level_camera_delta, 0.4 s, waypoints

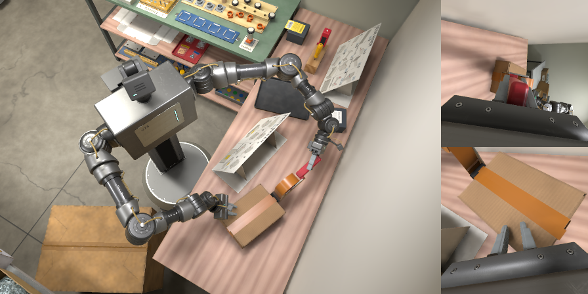R 34 1442 272, 63 78 -3, -5 0 -100, 25. L 382 1308 441, -34 52 -78, -46 -82 -35, 22. Base. Camera 2342, -2 92 38, 100 2 0

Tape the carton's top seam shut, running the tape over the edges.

R501504499500500501501 L491521493500500500479 B500500500
